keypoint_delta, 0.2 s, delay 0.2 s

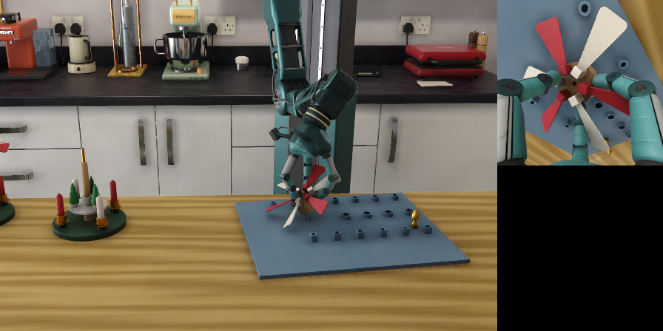R 139 524 1243, 0 100 -1, 88 0 47, 47, tips 0 -37 151, 24 14 150, -26 15 151. Base. Camera 600, 0 35 94, 100 -1 0

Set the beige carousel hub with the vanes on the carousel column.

R407453495491501498507501505t500501501i509505502m495503502 B500500499
